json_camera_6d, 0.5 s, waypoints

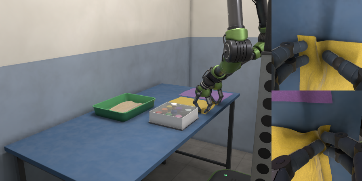R 520 73 1751, 3 97 26, 80 13 -58, 0, tips 0 3 142, 12 15 145, -12 15 145. L 404 118 1607, 4 97 25, -80 -12 59, 20, tips 0 17 142, 12 -22 145, -12 -18 144. Base. Camera 555, -3 -97 -26
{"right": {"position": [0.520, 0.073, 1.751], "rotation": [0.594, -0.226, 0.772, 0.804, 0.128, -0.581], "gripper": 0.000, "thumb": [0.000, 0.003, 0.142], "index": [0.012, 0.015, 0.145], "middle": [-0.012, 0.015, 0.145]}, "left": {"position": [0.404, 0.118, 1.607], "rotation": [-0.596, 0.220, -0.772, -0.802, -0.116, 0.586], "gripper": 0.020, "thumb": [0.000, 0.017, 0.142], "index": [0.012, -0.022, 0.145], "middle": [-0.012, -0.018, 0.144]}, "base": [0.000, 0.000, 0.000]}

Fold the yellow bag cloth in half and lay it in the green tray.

{"right": {"position": [0.520, 0.073, 1.751], "rotation": [0.594, -0.224, 0.772, 0.804, 0.127, -0.581], "gripper": 0.000, "thumb": [0.000, 0.018, 0.132], "index": [0.012, 0.000, 0.140], "middle": [-0.012, 0.002, 0.140]}, "left": {"position": [0.404, 0.122, 1.609], "rotation": [-0.597, 0.222, -0.771, -0.801, -0.121, 0.586], "gripper": 0.000, "thumb": [0.000, -0.003, 0.135], "index": [0.012, 0.001, 0.139], "middle": [-0.012, -0.001, 0.140]}, "base": [0.000, 0.000, 0.000]}
